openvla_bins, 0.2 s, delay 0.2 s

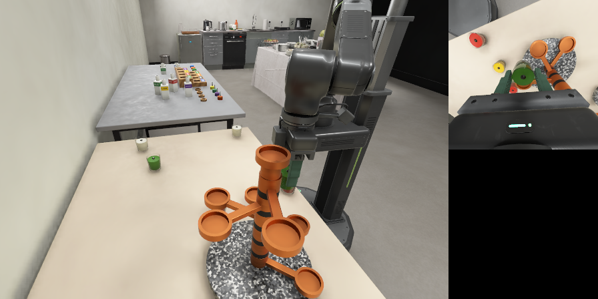R 146 54 516, -1 85 52, 1 52 -85, 48. Camera 502, 0 -86 -51

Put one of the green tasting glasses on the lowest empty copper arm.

137 155 104 129 133 131 89
